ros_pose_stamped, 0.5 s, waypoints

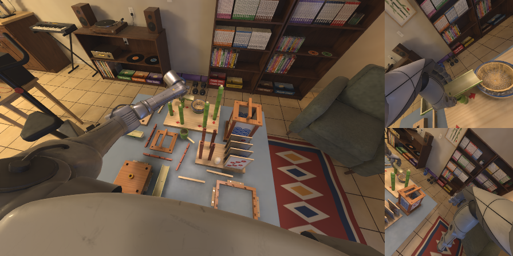R 472 -440 590, 0 0 -100, 99 17 0, 104, tips 9 -10 133, 25 112 135, 6 113 135, -11 113 131. L 820 233 142, 2 0 -100, -100 0 -2, 35, tips 14 -23 134, 25 -74 136, 7 -74 135, -11 -74 131. Base. Head 12 55. Camera 126 13 771, 56 12 -82, 21 -98 0
right_pose: {position: {x: 0.4722, y: -0.4400, z: 0.5899}, orientation: {x: -0.643, y: -0.766, z: -0.001, w: 0.002}}
right_gripper: {position: 0.1037}
right_thumb: {thumb_x: 0.0087, thumb_y: -0.0101, thumb_z: 0.1330}
right_index: {index_x: 0.0249, index_y: 0.1123, index_z: 0.1349}
right_middle: {middle_x: 0.0065, middle_y: 0.1127, middle_z: 0.1353}
right_ring: {ring_x: -0.0114, ring_y: 0.1132, ring_z: 0.1313}
left_pose: {position: {x: 0.8197, y: 0.2326, z: 0.1420}, orientation: {x: -0.706, y: 0.708, z: -0.004, w: 0.007}}
left_gripper: {position: 0.0345}
left_thumb: {thumb_x: 0.0141, thumb_y: -0.0231, thumb_z: 0.1340}
left_index: {index_x: 0.0246, index_y: -0.0738, index_z: 0.1355}
left_middle: {middle_x: 0.0068, middle_y: -0.0738, middle_z: 0.1353}
left_ring: {ring_x: -0.0110, ring_y: -0.0741, ring_z: 0.1309}
base: {forward: 0.0000, left: 0.0000, turn_left: 0.000}
head: {pan: 0.208, tilt: 0.960}

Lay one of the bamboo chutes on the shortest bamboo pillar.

right_pose: {position: {x: 0.4725, y: -0.4404, z: 0.5897}, orientation: {x: -0.643, y: -0.766, z: -0.001, w: 0.002}}
right_thumb: {thumb_x: 0.0088, thumb_y: -0.0099, thumb_z: 0.1331}
right_index: {index_x: 0.0249, index_y: 0.1122, index_z: 0.1349}
right_middle: {middle_x: 0.0065, middle_y: 0.1127, middle_z: 0.1354}
right_ring: {ring_x: -0.0114, ring_y: 0.1130, ring_z: 0.1314}
left_pose: {position: {x: 0.8192, y: 0.2327, z: 0.1292}, orientation: {x: -0.709, y: 0.705, z: -0.001, w: 0.001}}
left_gripper: {position: 0.0198}
left_thumb: {thumb_x: 0.0141, thumb_y: -0.0471, thumb_z: 0.1280}
left_index: {index_x: 0.0237, index_y: -0.0604, index_z: 0.1320}
left_middle: {middle_x: 0.0058, middle_y: -0.0686, middle_z: 0.1332}
left_ring: {ring_x: -0.0110, ring_y: -0.0703, ring_z: 0.1301}
base: {forward: 0.0000, left: 0.0001, turn_left: 0.001}
head: {pan: 0.210, tilt: 0.960}
